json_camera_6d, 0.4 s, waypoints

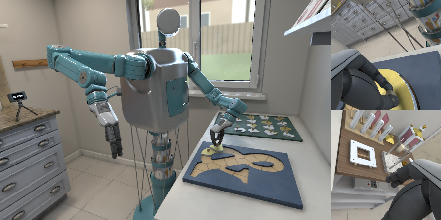R -165 110 605, 4 96 29, 49 23 -84, 96, tips 15 -12 123, 21 106 124, 4 106 125. L 275 178 1033, 4 96 28, 96 -12 26, 2, tips 15 -34 125, 16 -59 126, 6 -44 68. Base. Camera 527, -4 -96 -28
{"right": {"position": [-0.165, 0.110, 0.605], "rotation": [0.871, -0.174, 0.460, 0.490, 0.231, -0.841], "gripper": 0.096, "thumb": [0.015, -0.012, 0.123], "index": [0.021, 0.106, 0.124], "middle": [0.004, 0.106, 0.125]}, "left": {"position": [0.275, 0.178, 1.033], "rotation": [-0.280, -0.256, 0.925, 0.959, -0.116, 0.258], "gripper": 0.002, "thumb": [0.015, -0.034, 0.125], "index": [0.016, -0.059, 0.126], "middle": [0.006, -0.044, 0.068]}, "base": [0.000, 0.000, 0.000]}

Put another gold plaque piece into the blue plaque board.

{"right": {"position": [-0.165, 0.110, 0.605], "rotation": [0.871, -0.175, 0.460, 0.490, 0.231, -0.841], "gripper": 0.096, "thumb": [0.015, -0.012, 0.123], "index": [0.021, 0.106, 0.124], "middle": [0.004, 0.106, 0.125]}, "left": {"position": [0.272, 0.186, 1.035], "rotation": [-0.306, -0.261, 0.916, 0.951, -0.125, 0.282], "gripper": 0.000, "thumb": [0.015, -0.040, 0.123], "index": [0.017, -0.052, 0.124], "middle": [0.006, -0.044, 0.068]}, "base": [0.000, 0.000, 0.000]}
